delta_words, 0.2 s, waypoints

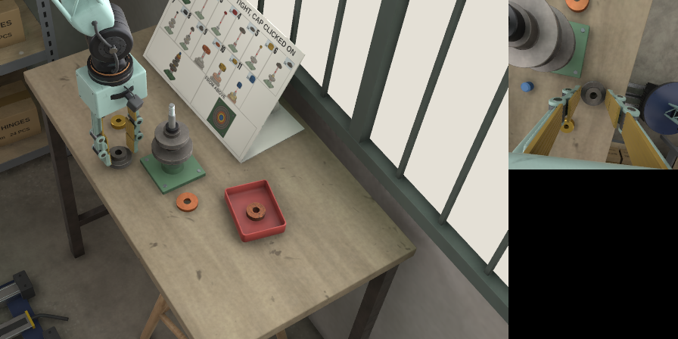R -206 1337 1116, 0 100 0, -80 0 -60, 56. Camera 1379, 6 78 62, 100 -7 0

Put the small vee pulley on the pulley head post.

R right 0 tipaway 0 close 40
